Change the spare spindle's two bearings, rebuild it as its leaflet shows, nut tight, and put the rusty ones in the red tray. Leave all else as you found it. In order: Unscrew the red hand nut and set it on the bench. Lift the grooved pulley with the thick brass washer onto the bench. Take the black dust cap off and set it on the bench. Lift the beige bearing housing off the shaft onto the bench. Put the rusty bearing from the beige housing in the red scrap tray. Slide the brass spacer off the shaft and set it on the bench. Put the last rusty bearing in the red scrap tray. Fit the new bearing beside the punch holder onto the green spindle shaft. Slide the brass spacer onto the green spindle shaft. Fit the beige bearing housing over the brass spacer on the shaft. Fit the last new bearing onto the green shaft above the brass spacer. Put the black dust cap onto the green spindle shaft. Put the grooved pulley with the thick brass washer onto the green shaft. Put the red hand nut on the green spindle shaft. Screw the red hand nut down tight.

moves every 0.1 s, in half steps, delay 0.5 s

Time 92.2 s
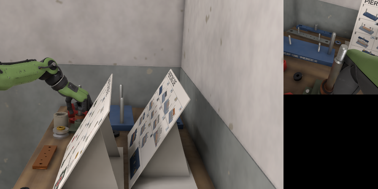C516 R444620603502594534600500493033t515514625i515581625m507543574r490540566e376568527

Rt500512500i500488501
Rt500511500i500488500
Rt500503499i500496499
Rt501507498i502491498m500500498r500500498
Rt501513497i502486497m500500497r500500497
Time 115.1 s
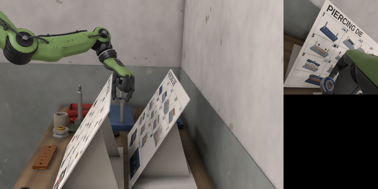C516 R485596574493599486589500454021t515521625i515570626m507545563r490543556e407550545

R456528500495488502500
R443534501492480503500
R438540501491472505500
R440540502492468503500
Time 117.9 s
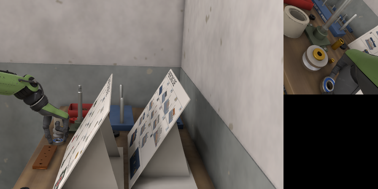C516 R430634567507599487587500550021t515521625i515570626m507545563r490543556e371558501

Rt500498500i500502500
Rt500497500i500503500
Rt500496500i500504500
Rt500494500i501507500m500499505r500498504
Rt500497500m500500506r500499505
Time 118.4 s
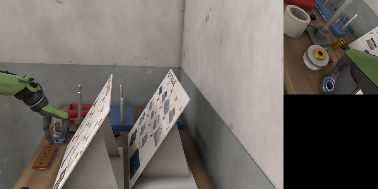C516 R430634567507599487586500550023t515520624i514571626m507545563r490543556e371558502

Ri500503500m500500506r500499505
Rm499500505r500499505
Rm499499505r500499504
Rr500499503
hold
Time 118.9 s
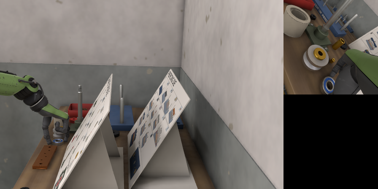C516 R430634567507599487586500550030t515515625i515577626m507545564r490543557e371558502

hold
R500500500500502500500r500500501
R502500501505510502500
R503500499511522505500
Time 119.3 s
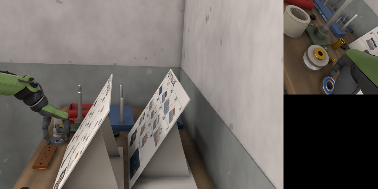C516 R430634567507599487586500550033t515514625i515580626m506544572r490541564e371558502

R503498497515528507500
R503498497515530507500
R502498496517530506500
R502500496519528506500
R502500496524526506500
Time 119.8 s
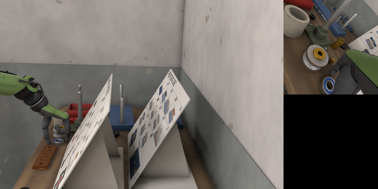C516 R430634567506599488588500548033t515514625i515580626m506544574r490540566e371558502

R502500496526522505500
R501500494531516505500
R501502494533510504500
R501502494529504504500
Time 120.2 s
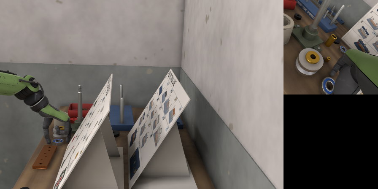C516 R430634567500600498596500529033t515514625i515580626m506544574r490540566e371558501

R500502496523498502500
R501500498514498502500
hold
hold
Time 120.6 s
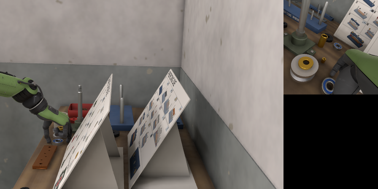C516 R430634567498599517599500513033t515514625i515580626m506544574r490540566e372555498

R500500500t500504500i500495500
R501500498t500512500i500488500
Rt500512500i500487500
Rt499506500i500493500
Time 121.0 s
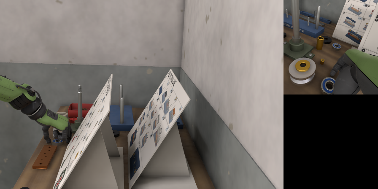C516 R430634567496594533599500512032t515514625i515580626m506544574r490540566e372551495

Rt500502499i501494498
Rt500508498i501489497m500500498r500500498
Rt501514497i502485496m500500497r500500497
R500498500t501516497m500500497r500500497
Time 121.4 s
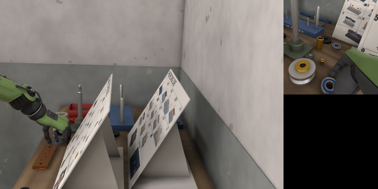C516 R430634567496594534599500512025t516518625i515574626m506544574r490540566e373551495

R500486500500498500500i502485496m500500497r500500497
R502470501m500500497r500500497
R502448505m500500497r500500497
R503432512
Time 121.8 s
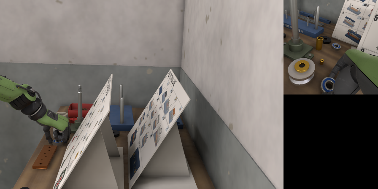C516 R431634566496594534599500512021t515520625i515570625m506544573r490541566e373551495

R506428520500510500500m500500497r500501497
R507436527500524500500
R507450529500532500500m500500497r500501497
R507460529500534500500
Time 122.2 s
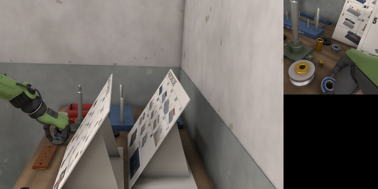C516 R431632566496594534599500513021t516521625i515570625m506544569r490541561e374549493

R508464530500536500500i502486497m500501498r500501499
R510460535500536500500
R513452543500534500500
R517440554500532500500
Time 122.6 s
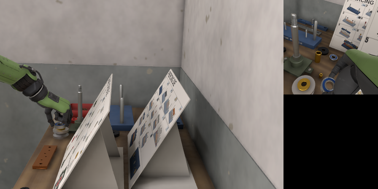C516 R432618570498594534600500505021t516521625i515569625m506544566r490541558e382540491

R521428562500526500500
R523422565500520500500
R523422565
R523426561500504500500
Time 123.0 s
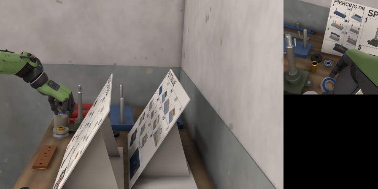C516 R434610576507594533598500480021t516521625i515570625m506545563r490542556e381548497

R521438551
R516454542500498500500
R515480535500492500500
R512504532500488500500
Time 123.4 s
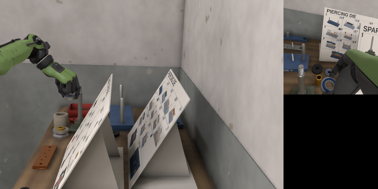C516 R438596588513594532592500462021t516521625i515570625m506545563r490543556e383559513

R509520519500488500500
R503526508500490500500
R500518500
hold
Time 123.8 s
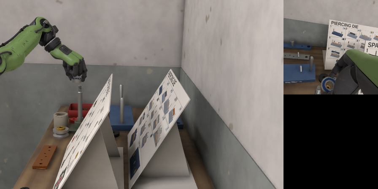C516 R443584599513594531592500460021t516521625i515570625m506545563r490543556e387563528

hold
R501508503500498500500
R501518503500496500500
R501530503500492500500
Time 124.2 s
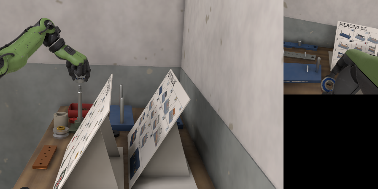C516 R445586604511594532595500468021t516521625i515570625m506545563r490543556e386565531

R500536500501490498500
R500550500500488500500
R500562500500486500500
R500570500500484500500
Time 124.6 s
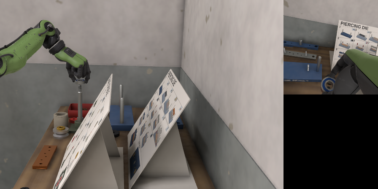C516 R445588604511594532595500469021t516521625i515570625m506545563r490543556e386565531

R500572500503484499500
R502572501502484501500
R502568501500486500500t502516496
R502556501500488500500
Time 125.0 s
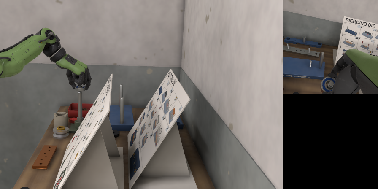C516 R445595604509594533597500475021t516521625i515570625m506545563r490543556e383566529

R502544501500492500500
R502532501500494500500
R502522501
R500512500
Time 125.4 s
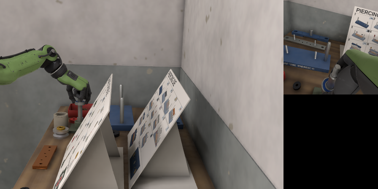C516 R445610604505594534599500486021t515521625i515569625m506545563r490543556e379568527

hold
hold
hold
Rt501508499i500493499
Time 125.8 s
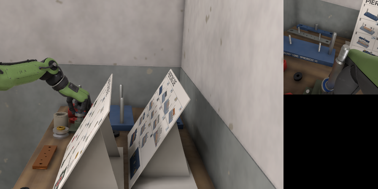C516 R445620604502594534600500493021t515521624i515569625m506545563r490543556e376569528

Rt499500500i500499500
Rt500498500i500501500
Rt500497500i501502500
Rt500497500i500504500
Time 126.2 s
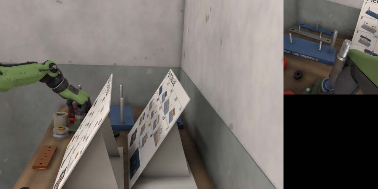C516 R444622604502594534600500493021t515521624i515570625m506545563r490543556e376569528

Rt500494500i500508500m500499503r500499502
Rt500496500m500500506r500499505
Rt500498500m500500506r500499505
Rm500500506r500499506
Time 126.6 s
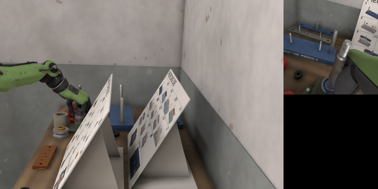C516 R445622604502594534600500493023t515519624i515571626m506545563r490543556e376569528

Rm500499505r500499505
Rm500499504
hold
R500492500m500500501
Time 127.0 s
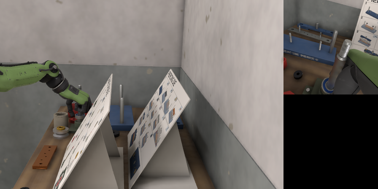C516 R445622604502594534600500493032t515514624i515578626m506544566r490542559e376569528

R500480500500502500500
R500460500500508500500
R499438502500512500500
R499418502500516500500
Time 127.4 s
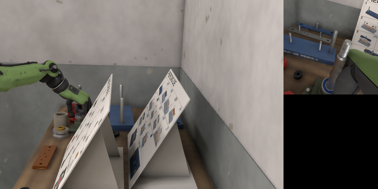C516 R445622604502594534600500493032t515514624i515579626m506543573r490540565e376569528

R499404502500520500500
R497400501500522500500
R497400501500522500500
R501412498500522500500
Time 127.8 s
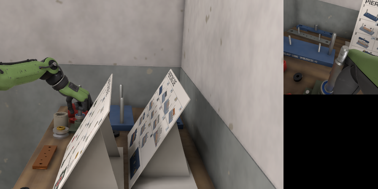C516 R445618604503594534600500491032t515514624i515579626m506543574r490540566e377569527

R506428496500520500500
R515452487499522502500
R527478475499526502500
R541506463500528500500
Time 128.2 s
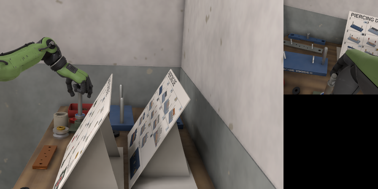C516 R445599604508594534598500478032t515514624i515579626m506543574r490540566e382566528

R549528454500528500500
R547552453500520500500
R541574462
R528592473500492500500
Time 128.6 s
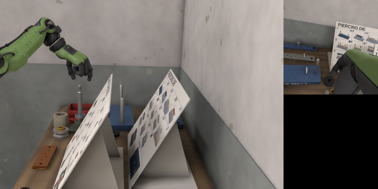C516 R446584603513594532593500463032t515514624i515579626m506543574r490540566e388564531

R514600484500476500500
R505598494500470500500
R501586498500472500500
R500568500500476500500
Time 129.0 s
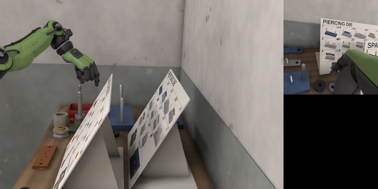C516 R455589594518594529585500447032t515514624i515579626m506543574r490540566e391561529

R500548500501484498500
R500526500501490498500
R498510499
hold
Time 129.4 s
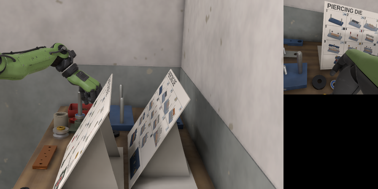C516 R459609590514594531590500457032t515514624i515579626m506543574r490540566e387562525

hold
hold
R500514500500498500500t500505500i500495500
R500526500500494500500
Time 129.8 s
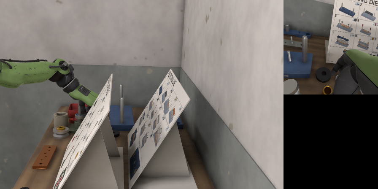C516 R459620590511594533595500469032t515514624i515579626m506543574r490540566e384564524

R500534500500492500500t500505500i500494500
R500528500500492500500t500504500i500496500
R500518500t500501500
R500506500500498500500t500506499i500492499m500500499r500500499
Rt500502499i500497499m500501500r500500501
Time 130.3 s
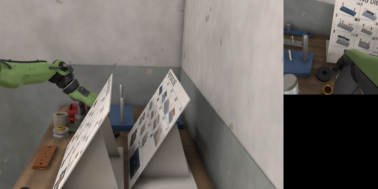C516 R459621590510594533595500470031t515515624i515578626m506543574r490540566e384564524

Rt500501500i500501500m500500501r500500501
Rm500500501
hold
Rt500507500i500492500
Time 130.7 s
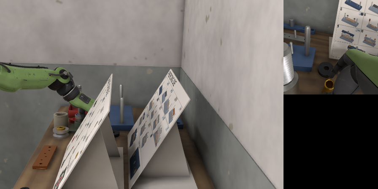C516 R459626590509594533597500474023t515520625i515572626m506543574r490540566e382565526

Rt500512500i500488500
Rt500512500i501488500
Rt500501500i500498499
Rt500503498i500494497m500500499r500500499
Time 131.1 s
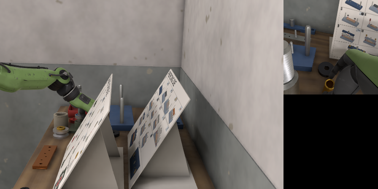C516 R459626590509594533597500475020t515522624i516571625m506543574r490540566e382565526

Rt501509497i501489496m500500497r500500497
Rt501513496i502487496
Rm500500497r500500497
Rt501514496m500500497r500500497
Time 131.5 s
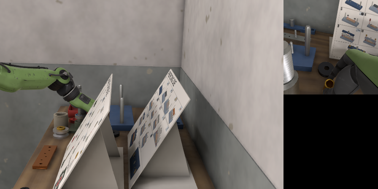C516 R459626590509594533597500475009t515529625i515564627m506543574r490540566e382565526

Rm500500497r500500497
Rm500500497r500500497
hold
Rm500500497r500501497
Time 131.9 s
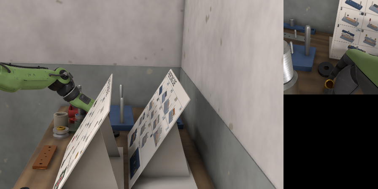C516 R459627590509594533597500475009t515528624i515562625m506544572r490540564e382565526

hold
R498492499500502500500m500500497
R498478499500504500500m500500497r500501499
R500458500500510500500
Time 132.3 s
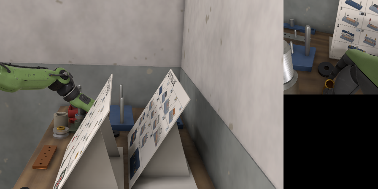C516 R459627590509594533597500475009t515529624i515562625m506544568r490541560e382565526

R499436502500518500500
R497418503500524500500t502513497m500501499r499501499
R497404503500530500500
R497396503500534500500
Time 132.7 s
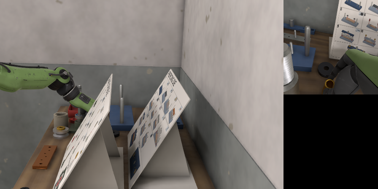C516 R459626590509594533596500474009t515529624i515562625m506544565r490542557e382565526

R497392503500534500500
R491396511500526500500
R477400522499514502500
R462414536499498502500
